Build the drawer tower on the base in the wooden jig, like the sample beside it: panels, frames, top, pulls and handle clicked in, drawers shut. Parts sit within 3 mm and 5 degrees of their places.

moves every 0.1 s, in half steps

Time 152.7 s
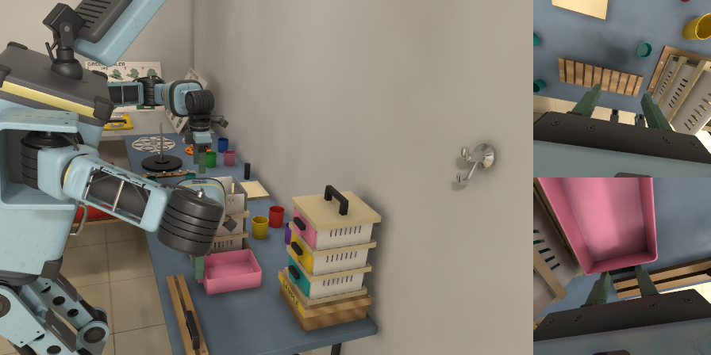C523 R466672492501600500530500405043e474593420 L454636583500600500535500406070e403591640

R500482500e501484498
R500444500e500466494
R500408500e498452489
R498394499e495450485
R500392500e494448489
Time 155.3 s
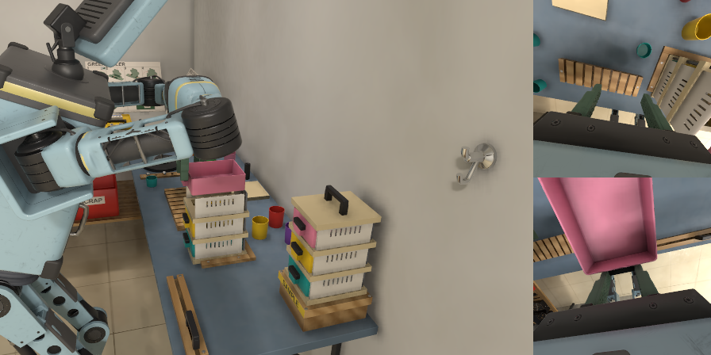C523 R451618523501600501535501406043e478560451 L454635583500600500535500406070e403591640

R490516520501500496500
R492524514501500496500
R497536507
R499548502502500501500
R500556500501500503500
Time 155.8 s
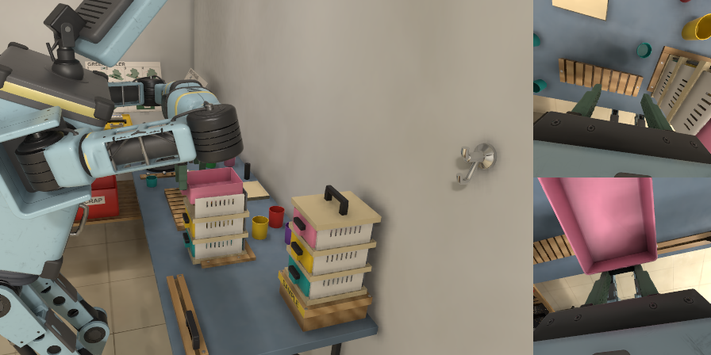C523 R450627526502600502535501406043e480564455 L454635583500600500535500406070e403591640

R502554501499500502500e506528507
R504540501499500502500e502514505
R506522502499502502500e501510503
R507508503
R507506503499500502500
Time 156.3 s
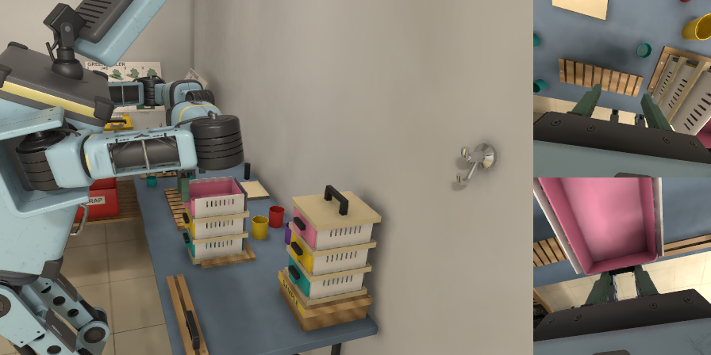C523 R451635527500600501534501406043e481569456 L454635583500600500535500406070e403591640

R506502502
hold
hold
R500500500500500500511
hold
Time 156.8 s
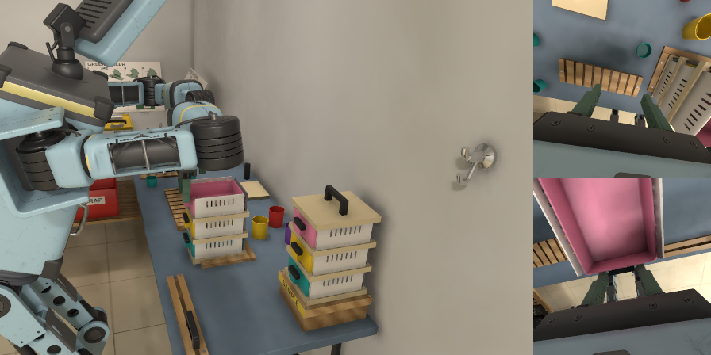C523 R452635527500600501534501406054e481569456 L454635583500600500535500406070e403591640

hold
hold
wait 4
R500484500
R501470498
R502464494
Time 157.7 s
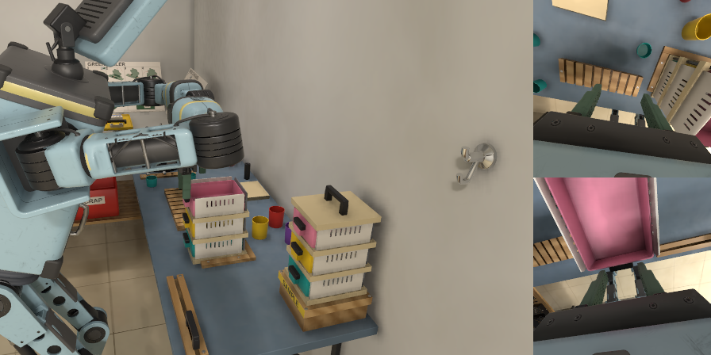C523 R452631527500600501534501406054e480567456 L454635583500600500535500406070e403591640

R503466486
R507484464
R514506441
R519520417
R522522405500500500540e485514395
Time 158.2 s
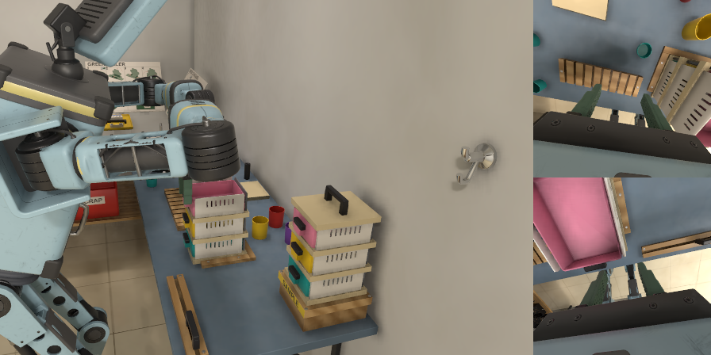C523 R455630512500600501534501406054e479568441 L454635583500600500535500406070e403591640

R521524401500500500540
R521524403500500500540
R521524401497500501531
R523524402
R523524402
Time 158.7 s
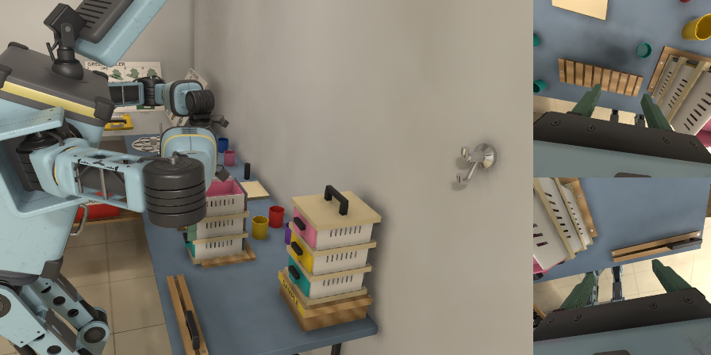C523 R461637484499600500534501406100e469574411 L454635583500600500535500406070e403591640

R521524401
R521522401
R521522403
R521524403
R522528404
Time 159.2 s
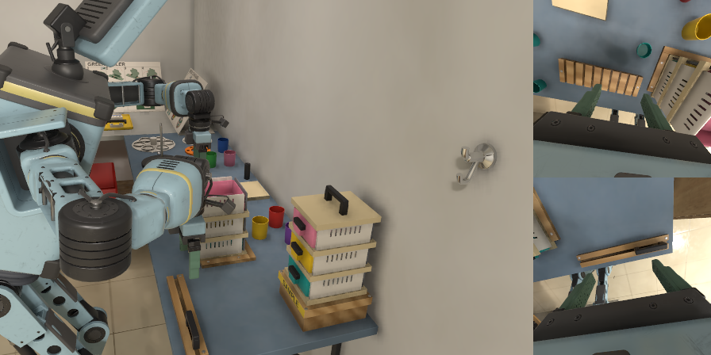C523 R467644457499600500534500406100e446582386 L454635583500600500535500406070e403591640

R520540409
R518556419
R515572439501498498500
R509580461
R505562481
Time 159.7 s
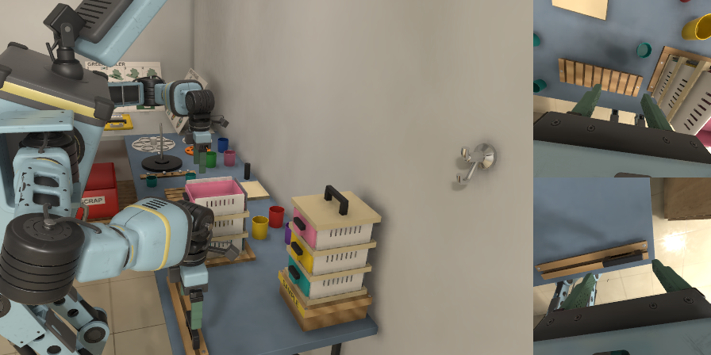C523 R470661440500600500535500406100e430586377 L454635583500600500535500406070e403591640

R502538494
R501520498
R500510500
hold
hold
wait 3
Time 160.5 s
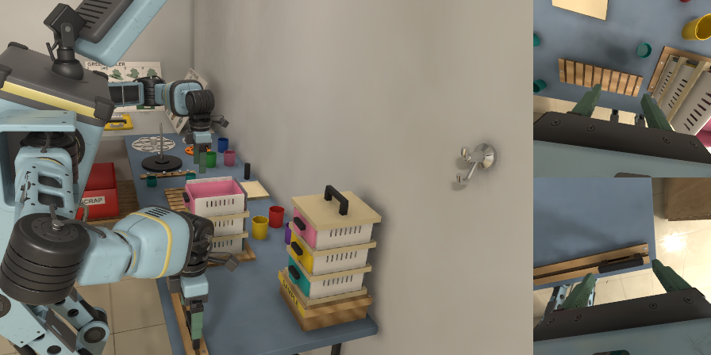C523 R470665440500600500535500406100e431586378 L454635583500600500535500406070e403591640

R503516503
R505532504498502499500
R505538504
R501536503500500500500
R500524500
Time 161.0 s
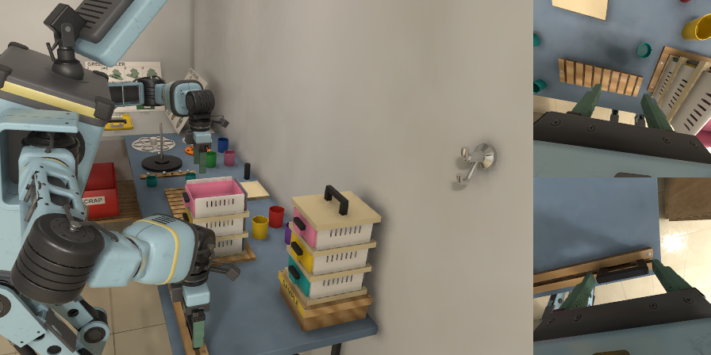C523 R471672440500600499534499406100e435587380 L454635583500600500535500406070e403591640

hold
R500502500
R500500500500500500460
R500500500500500500460
R500500500500500500460
